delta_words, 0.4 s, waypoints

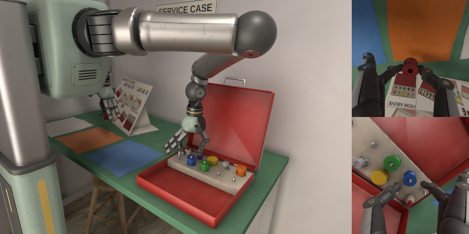R 72 387 765, -2 100 -1, -98 -2 -20, 43, tips 0 -31 145, 23 101 131, 0 30 147, -23 101 131. L -350 348 1086, 0 100 0, -69 0 72, 27, tips 0 24 145, 23 -84 143, 0 -21 146, -23 -84 143. Base. Camera 481, 1 31 95, 100 -2 0

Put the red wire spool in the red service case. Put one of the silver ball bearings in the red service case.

R right 8 up 41 away 6 cw 5 tipright 1 open 6t500497500i500502498m500503500r500502498 L right 92 down 4 near 67 cw 16 close 14t500493498i500496497m500512497r500496497 B500500500
